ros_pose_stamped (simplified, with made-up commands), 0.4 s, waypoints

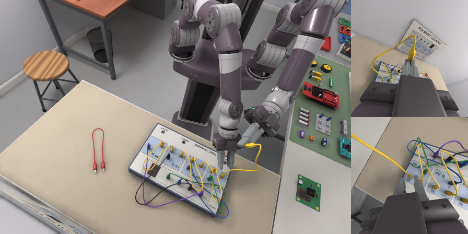R 534 79 114, 58 21 -79, 33 -94 -1, 26. L 537 76 295, 84 -49 -25, -36 -84 41, 3. Base. Camera 844 -139 806, -56 -1 -83, -20 97 12
right_pose: {position: {x: 0.5339, y: 0.0789, z: 0.1141}, orientation: {x: -0.933, y: -0.155, z: -0.320, w: 0.060}}
right_gripper: {position: 0.0259}
left_pose: {position: {x: 0.5371, y: 0.0765, z: 0.2950}, orientation: {x: 0.790, y: -0.035, z: 0.542, w: 0.284}}
left_gripper: {position: 0.0027}
base: {forward: 0.0000, left: 0.0000, turn_left: 0.000}

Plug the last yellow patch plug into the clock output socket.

right_pose: {position: {x: 0.5026, y: 0.0060, z: 0.2414}, orientation: {x: -0.942, y: -0.210, z: -0.242, w: 0.100}}
left_pose: {position: {x: 0.5380, y: 0.0611, z: 0.2697}, orientation: {x: 0.791, y: -0.094, z: 0.541, w: 0.271}}
left_gripper: {position: 0.0000}
base: {forward: 0.0002, left: -0.0001, turn_left: 0.000}
